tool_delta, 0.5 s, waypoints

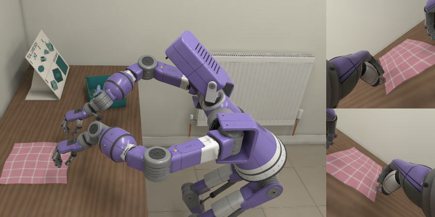R -368 964 1269, -26 97 -2, -96 -26 -9, 10, tips 15 34 124, 21 59 125, 4 60 126, -13 60 121. L -349 964 1071, -25 97 -3, 96 25 9, 10, tips 15 -34 124, 21 -59 125, 4 -60 126, -12 -60 122. Base. Camera 1051, 3 54 84, 100 -6 0

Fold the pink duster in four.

R502521548500500500501t500500499i500500500m500500500r500501500 L498479548500500500499t500500500i500500501r500500500 B500500500
